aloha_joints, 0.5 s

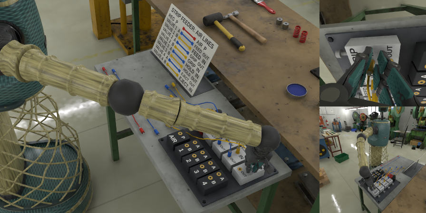R joints 94 39 46 36 -36 -73 -102, 938 -582 824, 2 29 -96, -100 8 1, 14. Torso joints 636. Base. Camera 431 -1490 2052, 12 72 -69, 99 -16 0
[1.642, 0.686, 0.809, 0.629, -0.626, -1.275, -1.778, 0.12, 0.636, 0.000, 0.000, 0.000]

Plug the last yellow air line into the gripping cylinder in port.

[1.628, 0.679, 0.804, 0.621, -0.629, -1.264, -1.778, 0.00, 0.635, 0.000, 0.000, 0.000]
